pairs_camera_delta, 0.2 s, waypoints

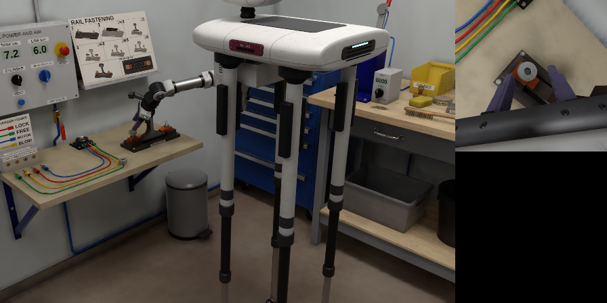R -426 -130 2151, -55 59 59, -8 -74 67, 52. Base. Camera 880, 0 -91 -41

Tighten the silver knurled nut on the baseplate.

position x=-1 y=-8 z=-2 rotation rx=+8.5 ry=-12.3 rz=-19.1 | base forward=+0 left=+0 turn_left=+0.0
